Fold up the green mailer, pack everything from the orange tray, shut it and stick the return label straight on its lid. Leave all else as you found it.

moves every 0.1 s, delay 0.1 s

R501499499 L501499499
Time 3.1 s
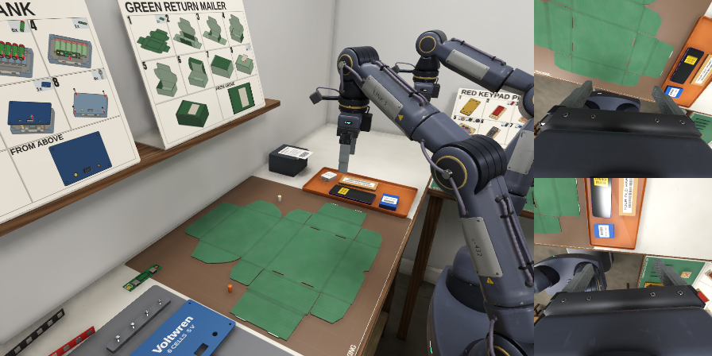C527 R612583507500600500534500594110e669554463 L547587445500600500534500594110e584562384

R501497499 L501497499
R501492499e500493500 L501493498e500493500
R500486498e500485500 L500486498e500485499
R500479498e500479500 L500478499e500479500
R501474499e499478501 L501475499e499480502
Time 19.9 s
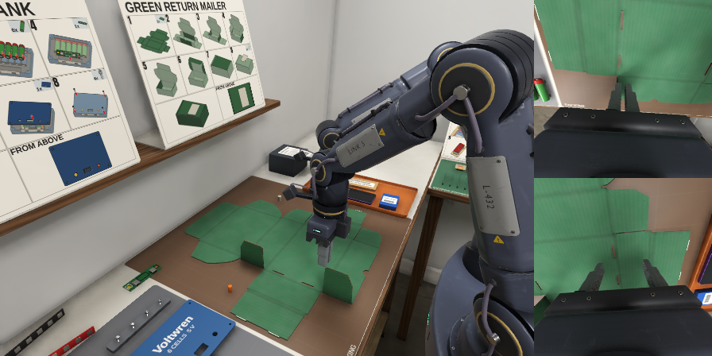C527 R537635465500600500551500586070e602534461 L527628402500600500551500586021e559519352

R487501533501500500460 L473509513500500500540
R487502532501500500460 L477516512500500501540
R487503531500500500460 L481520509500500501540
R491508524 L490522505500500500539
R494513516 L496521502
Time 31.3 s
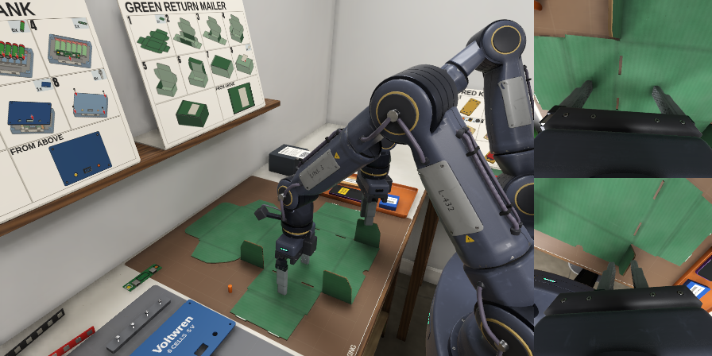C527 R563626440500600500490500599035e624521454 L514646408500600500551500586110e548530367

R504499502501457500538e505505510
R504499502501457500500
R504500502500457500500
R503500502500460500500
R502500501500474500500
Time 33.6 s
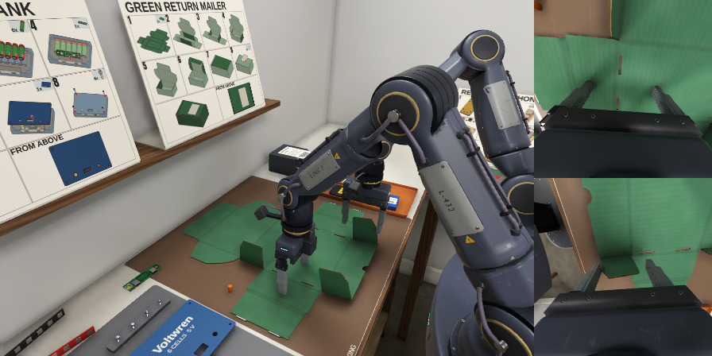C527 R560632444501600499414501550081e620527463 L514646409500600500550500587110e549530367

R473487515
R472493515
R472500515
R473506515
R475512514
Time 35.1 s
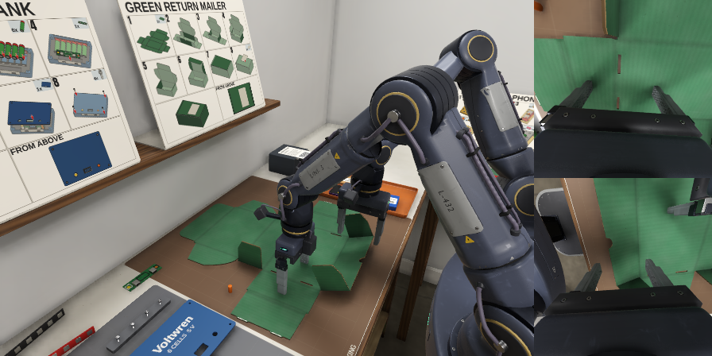C527 R555632425500600500414500550081e609528456 L514646409500600500550500587110e549530367

R494522503
R491510505
R488497507500501500460
R485487508500500500460
R483482509500500500460
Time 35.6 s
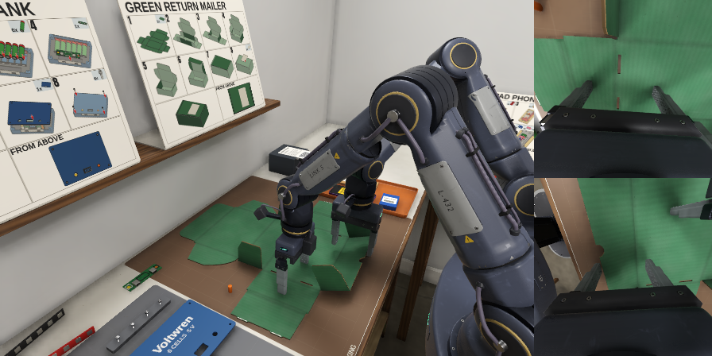C527 R551638428500600500414501551079e604531457 L514646409500600500550500587110e549530367

R486484508500500500460
R489490506500500501472e500502505
R495504503
R500516500
R504524498
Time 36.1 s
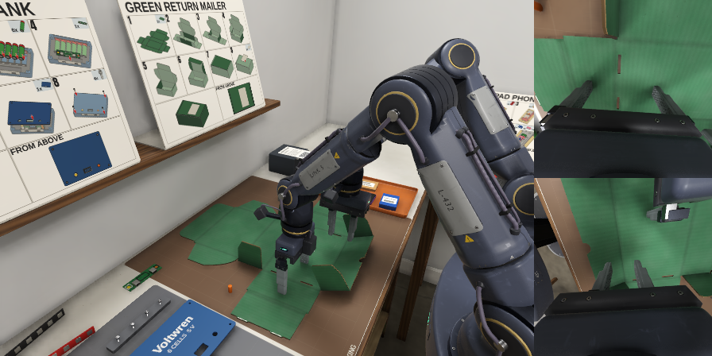C527 R545633431500600499414500551033e604531459 L514646409500600500550500587110e548530367

R506525496
R508520496
R508513495
R506507496
hold
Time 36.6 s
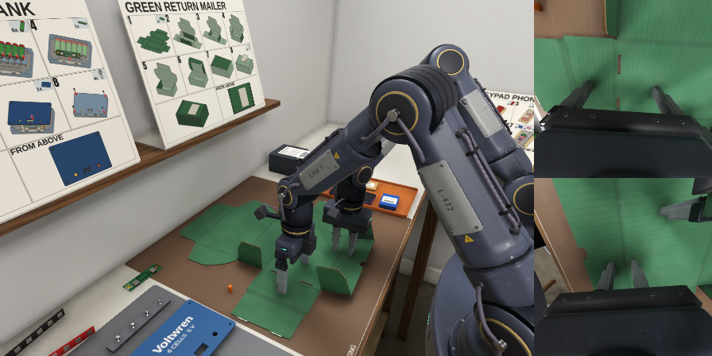C527 R548644429499600500414500551029e599534459 L514646409500600500550500587110e549530367

hold
R502501499500500499471
hold
hold
hold
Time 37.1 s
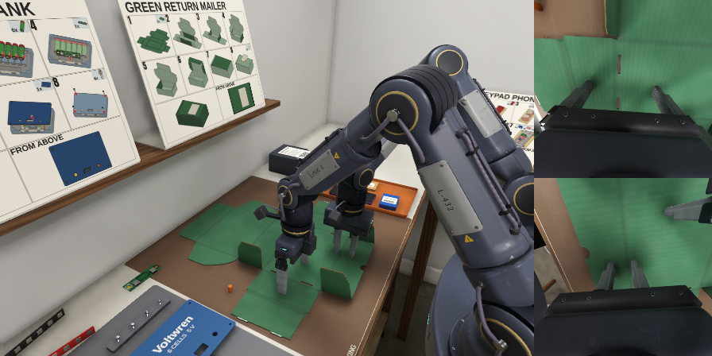C527 R548645429500600499414500551023e599534459 L514646409500600500550500587110e549530367

hold
hold
hold
R499504501
R499508501
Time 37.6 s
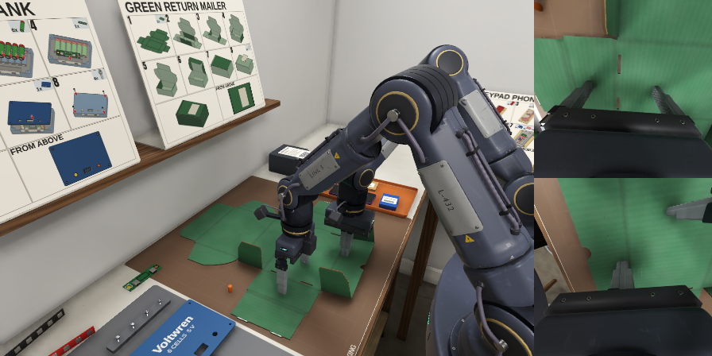C527 R549645429500600499414501550000e599535459 L514646409500600500550500587110e548530367

R499508501
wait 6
R500501500
R501494499
R501480499
R501468499500499501540
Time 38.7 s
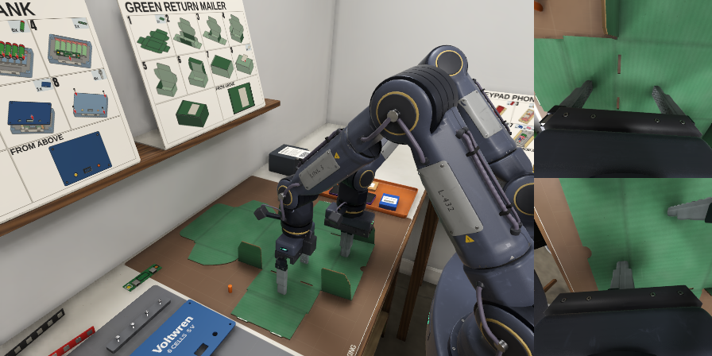C527 R549644429501600499414501551000e601533458 L514646409500600500550500587110e549530367

R500463499500498501540
R502465499500497500540
R509474497500497499540
R516485497500498500540
R514494497500499500540
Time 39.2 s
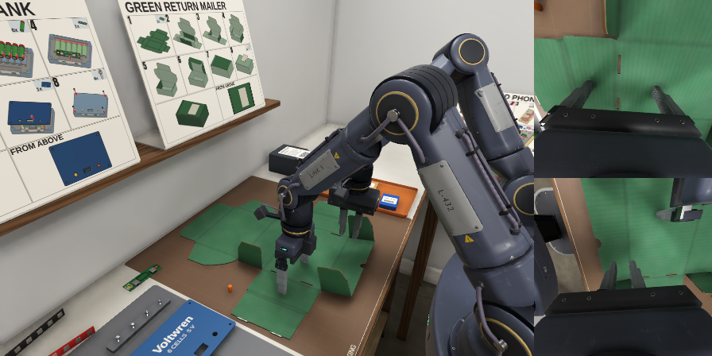C527 R551628428500600499412500547037e611527458 L514646409500600500550500587110e548530367

R506498499500499500536
R501500499
hold
hold
hold
hold
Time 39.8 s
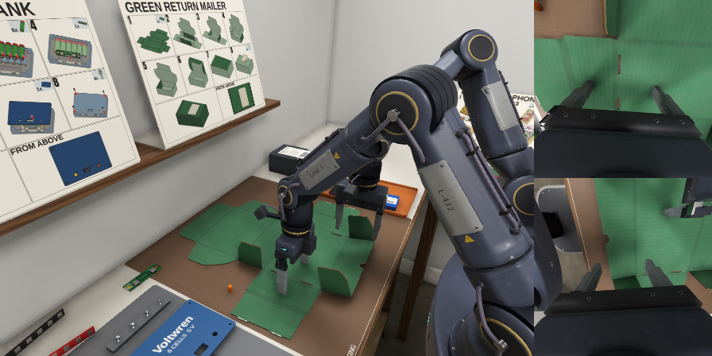C527 R553627428500600499411500546080e612526457 L514646409500600500550500587110e548530367

R509496522 L502511498
R517494542 L502513498
R518499546
R513509533
R507520518
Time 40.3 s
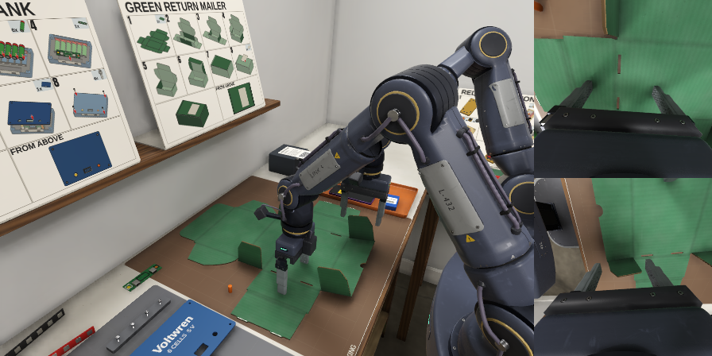C527 R559627442500600499411500546080e621525461 L514646409500600500550500587110e548530367

R502524506
R497518501
R493505503
R489494505
R486488506
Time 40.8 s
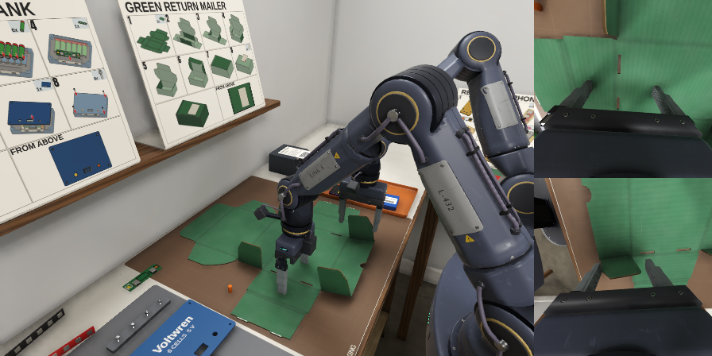C527 R558634446500600499411500546080e618528464 L514646409500600500550500587110e548530367

R483486508
R482487508
R487492506
R493497503
hold
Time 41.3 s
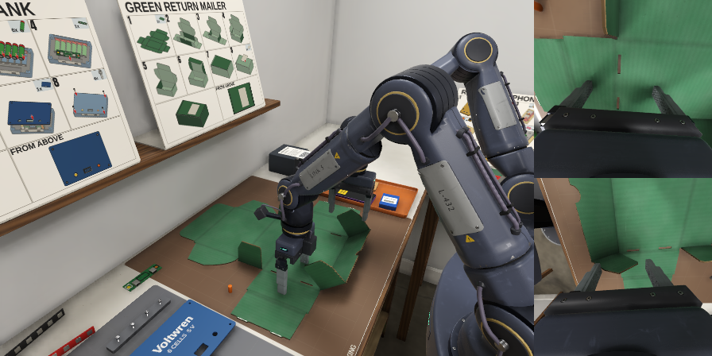C527 R552628449501600499411501546081e617529464 L514646409500600500550500587110e548530367

hold
R499501500
hold
hold
hold
R488498505
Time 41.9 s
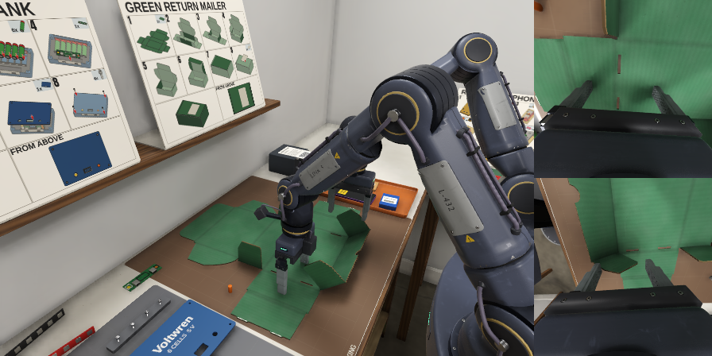C527 R552628449500600499411501546081e617529464 L514646409500600500550500587110e548530367

R478496511
R473498514
R473503513
R475506512501501501500
R479508510
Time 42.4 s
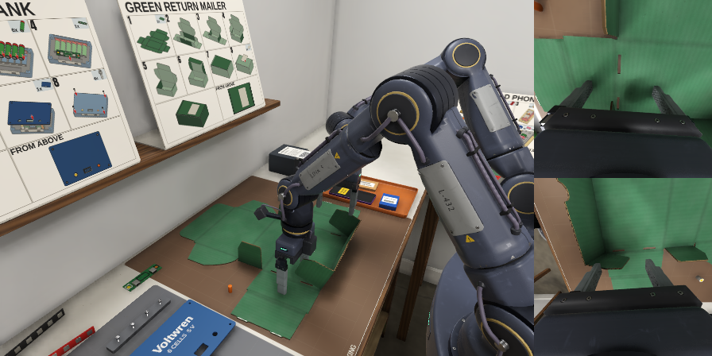C527 R542628455501600499411501546080e609534466 L514646409500600500550500587110e548530367

R486507507501500501500
R493504501
R507498482
R518494463e512487491
R526496452
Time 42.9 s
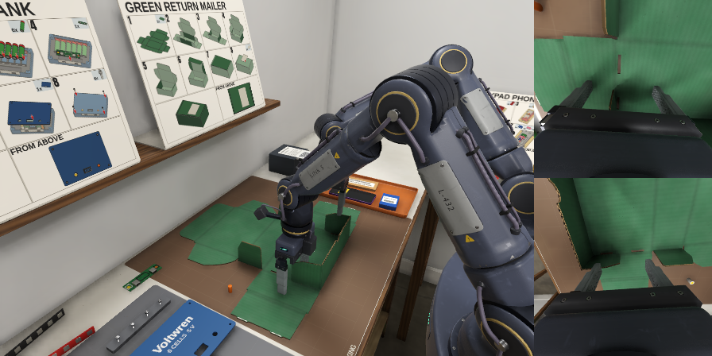C527 R539628453501600499411501546080e608533465 L514646409500600500550500587110e548530367

R529501450
R529504450
R528505455
R518504471
R507501489
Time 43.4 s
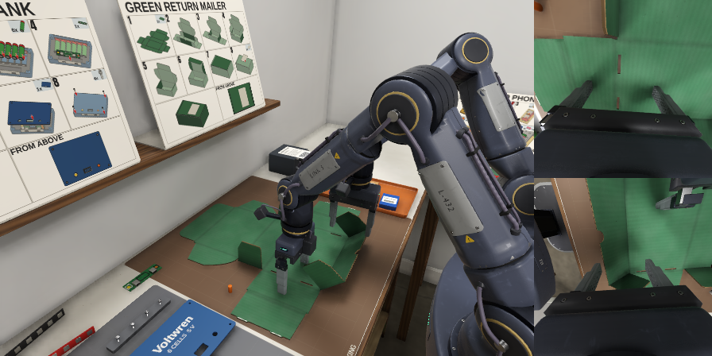C527 R553629429500600500411500546080e611527458 L514646409500600500550500587110e548530367

hold
R500500500
hold
hold
hold
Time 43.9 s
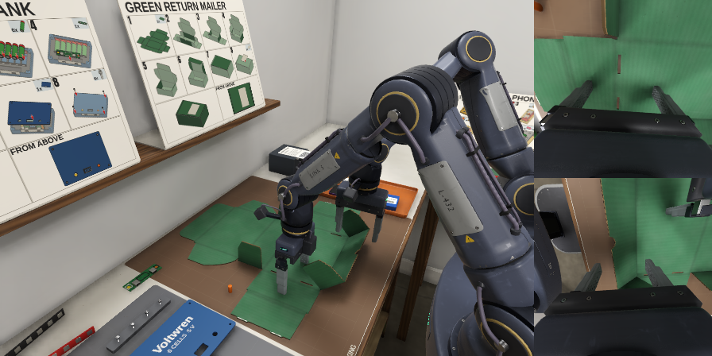C527 R554629427500600500411500547080e611527458 L514646409500600500550500587110e548530367

R498511501
R495521502
R495526502
R494521502
R492511504
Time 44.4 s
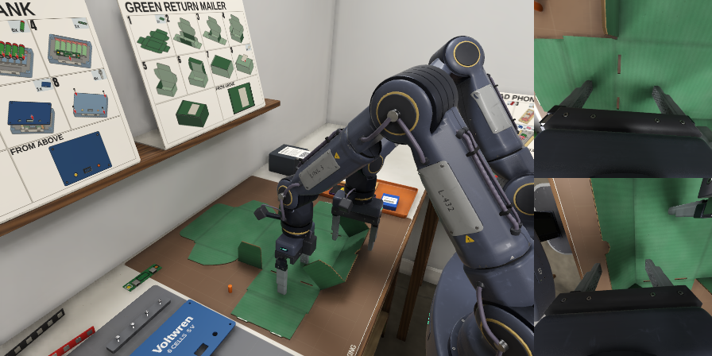C527 R552638428500600500411500547080e605531458 L514646409500600500550500587110e548530367

R488498506500500500460
R486487507500500500460
R485483507500500500460
R485484507
R488490506500500501460
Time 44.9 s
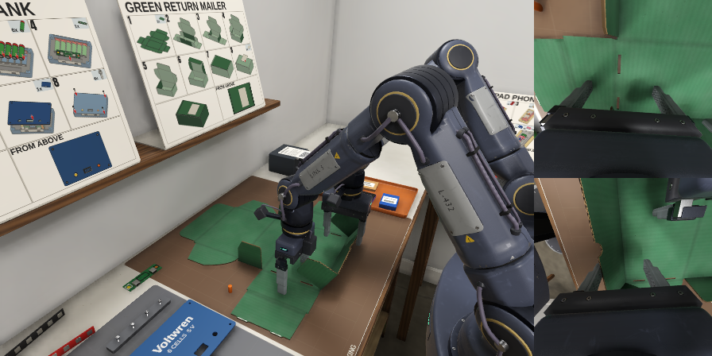C527 R546634432501600500411501547066e604532459 L514646409500600500550500587110e548530367

R493504504500500501472
R498517501
R502525499
R505525496
R508521496
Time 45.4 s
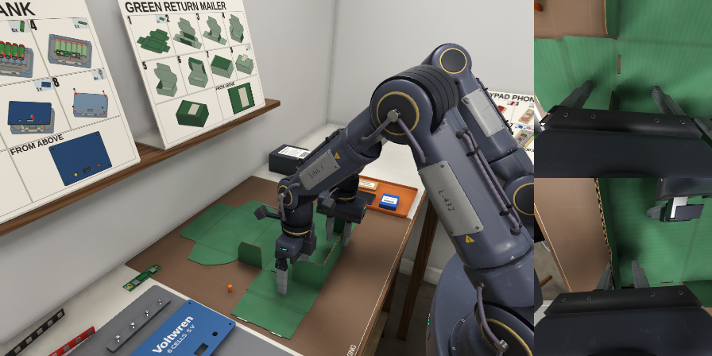C527 R544641432500600500411500546031e600535460 L514646409500600500550500587110e548530367

R508515496
R505508497
hold
hold
R500499500500500500469
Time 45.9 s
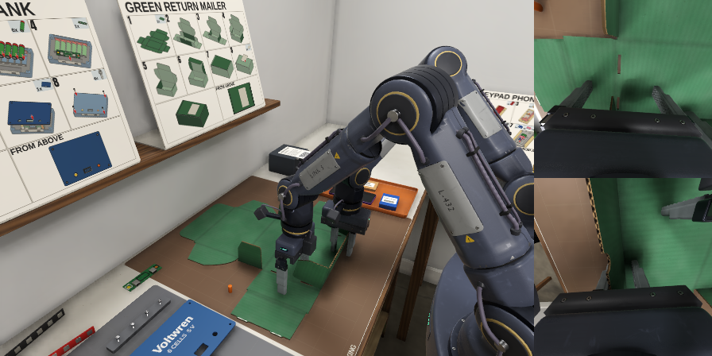C527 R547645431500600500411500546031e599535459 L514646409500600500550500587110e548530367

hold
hold
hold
hold
hold
R501502499
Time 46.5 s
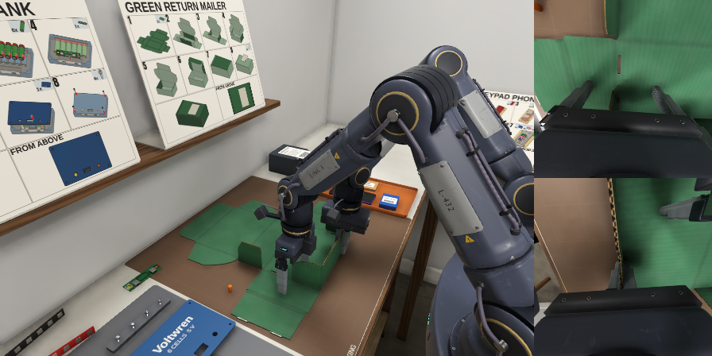C527 R546645431499600500412499547003e599535459 L514646409500600500550500587110e548530367

R501507499
R501512499
R501513499
hold
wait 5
L500507499
